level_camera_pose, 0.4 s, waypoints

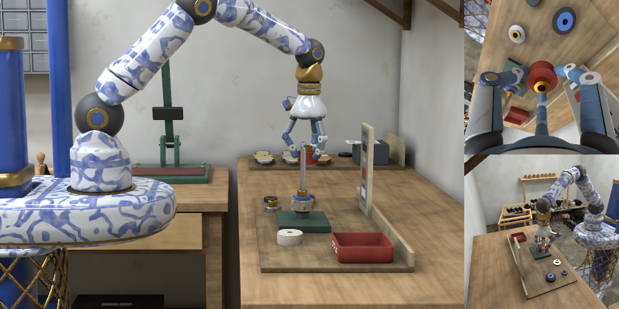R 192 291 1790, -1 100 0, 100 1 5, 46, tips 0 -31 146, 28 15 146, -27 16 145. Base. Camera 457, 0 16 99, 100 0 0
R548573698499600500600501505046t500500500i500500500m500500500 B500500500

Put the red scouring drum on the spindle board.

R548597700500600501600500505032t500510497i486492494m514493494
